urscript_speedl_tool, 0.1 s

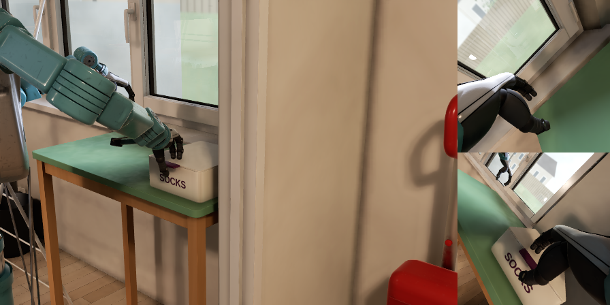R -149 432 1344, 12 92 37, 26 -39 88, 54, tips 15 13 124, 21 82 125, 4 82 125. L -385 407 1932, 7 99 8, -70 11 -71, 60, tips 15 -10 125, 21 -84 126, 4 -85 125. Base. Camera 522, 0 29 96, 100 0 0

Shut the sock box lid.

speedl(in_tool([0.005, 0.026, -0.103, 0.36, -0.02, -0.02]), a=5) # right
rq_move(34) # right
set_thumb([0.000, -0.020, 0.000]) # right
set_index([0.000, 0.010, 0.001]) # right
set_middle([0.004, 0.032, -0.001]) # right
speedl(in_tool([0.000, 0.000, 0.000, 0.00, 0.00, 0.00]), a=5) # left
rq_move(96) # left
set_thumb([0.000, 0.000, 0.000]) # left
set_index([0.000, 0.000, 0.000]) # left
set_middle([0.000, 0.000, 0.000]) # left
set_base([0.000, 0.000, 0.00])
